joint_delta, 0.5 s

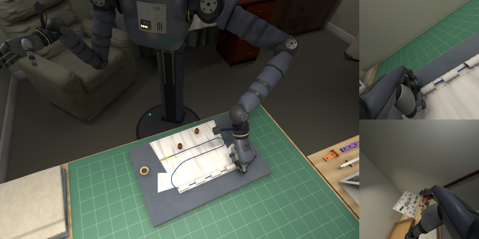R joints 8 16 20 142 12 -68 85, 510 -336 402, 89 41 -19, 43 -89 12, 96, tips 15 -12 123, 21 106 124, 4 106 125, -13 107 122, -28 104 102. L joints 34 74 -65 102 26 -53 93, 490 454 35, 6 -7 -100, -78 -62 0, 7, tips 17 -31 106, 18 -63 108, 6 -43 74, -9 -40 66, -21 -39 60. Torso joints 735. Base. Camera 906 328 817, -59 -16 -79, -26 97 0

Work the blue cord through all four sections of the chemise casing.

R500500500500499500500500 L486504496489489521509500t500501500i500500500m500500499l500500500 B500500500
